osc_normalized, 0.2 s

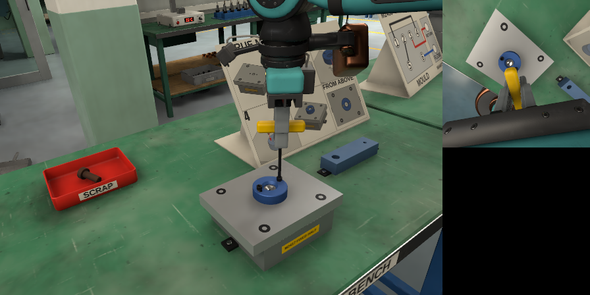R 682 52 173, 1 0 -100, 54 -84 0, 15. Camera 457 479 422, 56 -68 -48, -79 -60 -7

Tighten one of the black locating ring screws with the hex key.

[0.002, 0.001, 0.014, 0.004, 0.003, -0.196, 1.00]
